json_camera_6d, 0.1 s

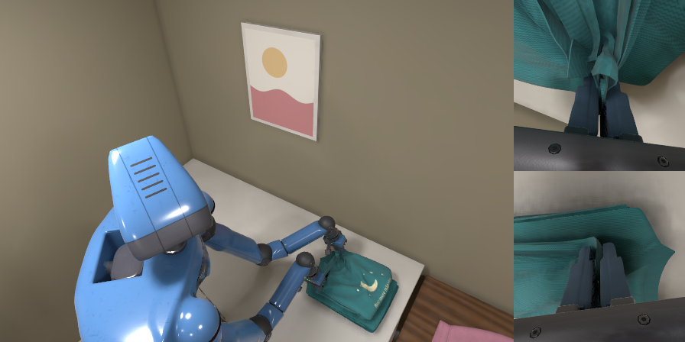R 271 520 1571, 33 69 64, -77 -19 61, 10. L 407 388 1710, 42 67 61, -75 -12 65, 10. Base. Camera 2286, -8 -77 -64
{"right": {"position": [0.271, 0.520, 1.571], "rotation": [-0.540, 0.696, -0.472, -0.772, -0.187, 0.608], "gripper": 0.010}, "left": {"position": [0.407, 0.388, 1.710], "rotation": [-0.507, 0.730, -0.457, -0.751, -0.115, 0.650], "gripper": 0.010}, "base": [0.000, 0.000, 0.000]}

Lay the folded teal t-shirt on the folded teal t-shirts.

{"right": {"position": [0.267, 0.526, 1.576], "rotation": [-0.557, 0.683, -0.472, -0.791, -0.265, 0.551], "gripper": 0.006}, "left": {"position": [0.401, 0.395, 1.719], "rotation": [-0.543, 0.705, -0.455, -0.782, -0.228, 0.580], "gripper": 0.005}, "base": [0.000, 0.000, 0.000]}
